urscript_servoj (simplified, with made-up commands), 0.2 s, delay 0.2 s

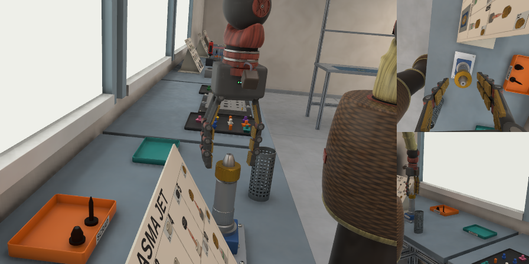R joints -44 17 36 90 0 37 111, 430 387 206, 0 -1 -100, 92 39 0, 76. Torso joints 347. Camera 349 1022 460, 21 -92 -31, -97 -25 8
servoj([-0.7702, 0.2991, 0.6245, 1.5771, -0.0057, 0.6385, 1.9420])
rq_move(109)
set_torso([0.347])

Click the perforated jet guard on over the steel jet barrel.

servoj([-0.7362, 0.1668, 0.6025, 1.6673, -0.0050, 0.6992, 1.8500])
